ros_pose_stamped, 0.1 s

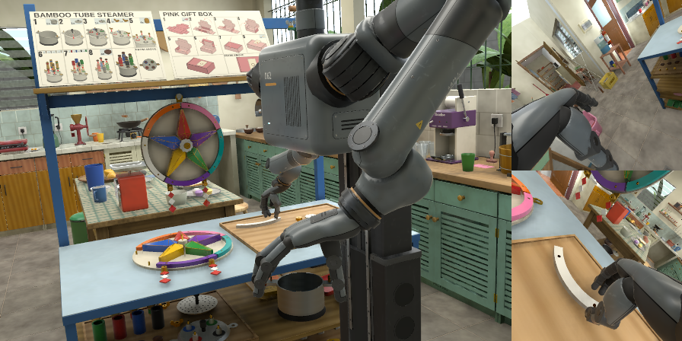R -154 -733 863, 0 1 -100, 34 -94 0, 33, tips 17 22 123, 26 71 125, 6 71 125, -13 40 67. L 300 368 1083, 18 -10 -98, -86 47 -20, 96, tips 17 13 122, 29 -106 123, 6 -107 125, -18 -107 121. Base. Camera 602 953 1381, -38 -91 -18, -92 39 -7
right_pose: {position: {x: -0.1540, y: -0.7331, z: 0.8634}, orientation: {x: -0.985, y: -0.172, z: -0.003, w: 0.002}}
right_gripper: {position: 0.0326}
right_thumb: {thumb_x: 0.0166, thumb_y: 0.0220, thumb_z: 0.1232}
right_index: {index_x: 0.0257, index_y: 0.0713, index_z: 0.1251}
right_middle: {middle_x: 0.0056, middle_y: 0.0710, middle_z: 0.1245}
right_ring: {ring_x: -0.0131, ring_y: 0.0399, ring_z: 0.0666}
left_pose: {position: {x: 0.2997, y: 0.3680, z: 1.0825}, orientation: {x: -0.507, y: 0.856, z: -0.088, w: 0.051}}
left_gripper: {position: 0.0960}
left_thumb: {thumb_x: 0.0169, thumb_y: 0.0126, thumb_z: 0.1220}
left_index: {index_x: 0.0291, index_y: -0.1060, index_z: 0.1235}
left_middle: {middle_x: 0.0056, middle_y: -0.1069, middle_z: 0.1246}
left_ring: {ring_x: -0.0180, ring_y: -0.1070, ring_z: 0.1210}
base: {forward: 0.0000, left: 0.0000, turn_left: 0.000}

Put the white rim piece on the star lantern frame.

right_pose: {position: {x: -0.1539, y: -0.7321, z: 0.8583}, orientation: {x: -0.985, y: -0.172, z: -0.003, w: 0.002}}
right_thumb: {thumb_x: 0.0165, thumb_y: 0.0221, thumb_z: 0.1231}
right_ring: {ring_x: -0.0133, ring_y: 0.0399, ring_z: 0.0667}
left_pose: {position: {x: 0.3001, y: 0.3677, z: 1.0826}, orientation: {x: -0.507, y: 0.856, z: -0.088, w: 0.051}}
